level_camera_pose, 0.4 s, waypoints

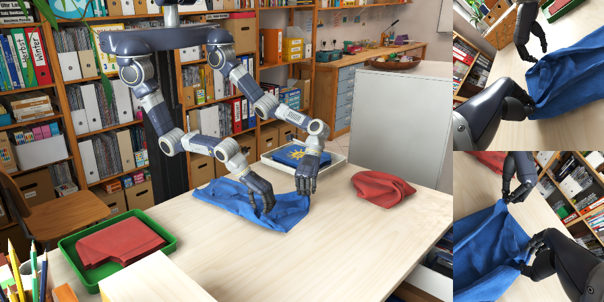R 89 649 1049, 0 100 0, 93 0 -37, 30, tips 15 25 124, 21 69 125, 4 69 125, -13 70 121, -28 72 109. L 246 641 1125, -1 100 0, 52 0 85, 0, tips 15 -39 125, 22 -52 126, 3 -50 125, -13 -47 121, -28 -49 109. Base. Camera 717, -2 38 92, 100 5 0
R522662512500600500593500463030t500500500i500500500m500500500r500500500l500500500 L562660531499600500552500585000t500500500i500500500m500500500r500500500l500500500 B500500500

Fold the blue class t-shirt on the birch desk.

R523663513500600500593500463030t500501500i500499500 L563660532499600501552500585000t505464481i497522490m502509495
